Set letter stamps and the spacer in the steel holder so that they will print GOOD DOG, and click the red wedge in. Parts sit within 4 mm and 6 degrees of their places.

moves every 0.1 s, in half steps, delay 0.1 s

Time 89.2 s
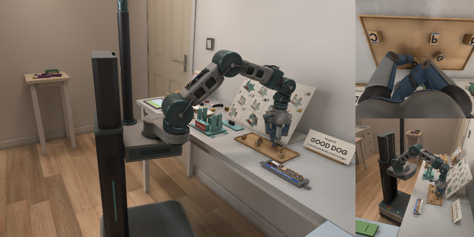C520 R614623509500600500517500599020t500481658i477500594m500520658r516500622e548534494

Rt500505499m500493499
Rt500505498m500492498
R500502500t500505497m500491496
Rt500505495m500491494
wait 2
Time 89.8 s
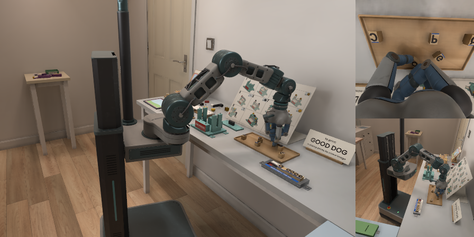C520 R614623510500600500517500599017t500482657i477500594m500518658r516500622e548534494

R500484500
R500466500
R497446493500504500500
R495438481500510500500e480486486
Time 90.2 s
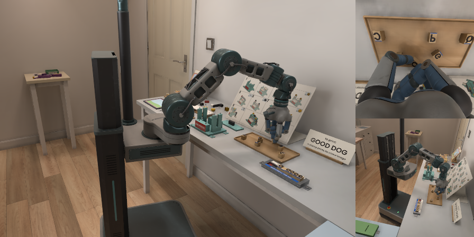C520 R614618509500600500517500598017t500482656i477500594m500518657r516500622e547533494

R485452456500520500500
R477476436500530500500
R473494420501538502500
R471498410501542502500
